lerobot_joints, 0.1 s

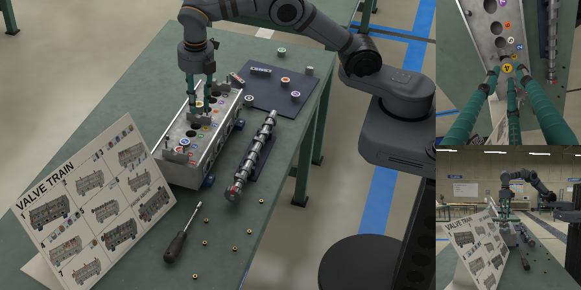R joints 11 -37 45 57 -27 93 -121, 630 172 197, -1 0 -100, -87 -49 1, 37. Torso joints 756. Base. Camera 61 1521 1320, 26 -70 -66, -94 -35 1
{"j1.pos": 11.4, "j2.pos": -37.2, "j3.pos": 45.5, "j4.pos": 57.2, "j5.pos": -27.4, "j6.pos": 92.7, "j7.pos": -121.2, "grip.pos": 29, "t1.pos": 756.2, "forward.pos": 0.0, "left.pos": 0.0, "turn_left.pos": 0.0}

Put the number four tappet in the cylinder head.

{"j1.pos": 12.3, "j2.pos": -38.5, "j3.pos": 49.2, "j4.pos": 58.1, "j5.pos": -25.1, "j6.pos": 86.4, "j7.pos": -118.9, "grip.pos": 24, "t1.pos": 756.3, "forward.pos": 0.0, "left.pos": 0.0, "turn_left.pos": 0.0}
